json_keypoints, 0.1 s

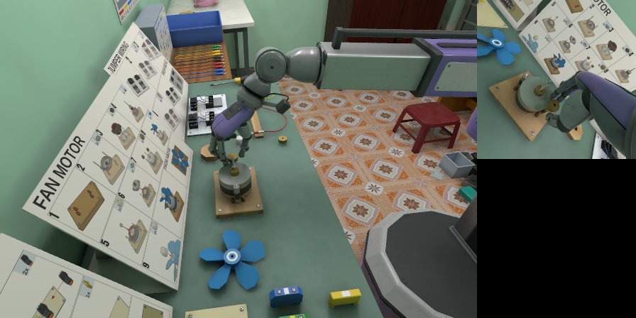R 814 -12 87, 0 -1 -100, 95 31 -1, 31, tips 14 24 122, 24 69 123, 6 70 123, -8 31 76, -17 31 66. Base. Camera 816 528 538, -2 -76 -65, -99 9 -7
{"arm": {"points": [814.8, -10.4, 207.4, 790.0, -19.8, 87.6, 838.5, -4.0, 87.2], "thumb": [14.1, 23.8, 122.3], "index": [24.4, 69.5, 123.2], "middle": [5.9, 70.3, 122.9], "ring": [-8.4, 31.0, 75.8], "little": [-16.8, 31.4, 66.1]}, "base": [0.0, 0.0, 0.000]}

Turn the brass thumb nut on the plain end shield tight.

{"arm": {"points": [815.1, -13.6, 207.3, 798.8, -30.3, 87.3, 831.1, 3.8, 87.4], "thumb": [14.5, 26.7, 122.3], "index": [23.4, 68.9, 123.2], "middle": [5.9, 68.0, 122.9], "ring": [-8.4, 31.4, 77.3], "little": [-17.8, 31.4, 69.1]}, "base": [-0.1, 0.0, 0.000]}
